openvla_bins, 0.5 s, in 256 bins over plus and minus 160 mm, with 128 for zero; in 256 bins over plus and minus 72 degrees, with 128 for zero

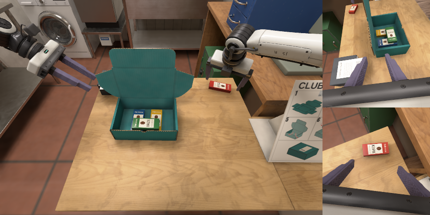R 275 -115 651, 21 30 93, 86 41 -32, 128. L -271 -97 554, 71 45 55, -2 78 -62, 52. Base. Head 0 52. Camera 548, 0 -62 -78

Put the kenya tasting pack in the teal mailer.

155 100 176 131 117 111 255 128 128 128 128 128 128 104 128 128 128 128 128
